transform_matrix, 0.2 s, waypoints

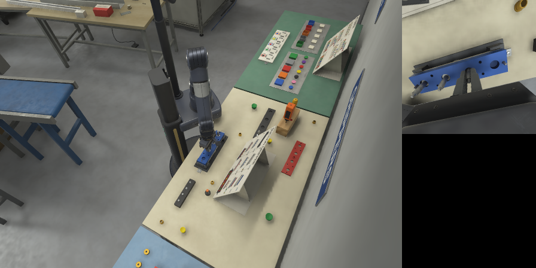R -36 -316 78, -1 0 -100, -79 -61 0, 11. Base. Camera -299 -1100 1356, 17 57 -81, 92 -39 -9
matrix: 0.607 -0.795 -0.005 -0.036 -0.795 -0.607 0.003 -0.316 -0.006 0.002 -1.000 0.078; gripper: 0.011
base: 0.000 0.000 0.000

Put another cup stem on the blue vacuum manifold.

matrix: 0.607 -0.794 -0.005 -0.036 -0.794 -0.607 0.005 -0.315 -0.007 0.000 -1.000 0.078; gripper: 0.026
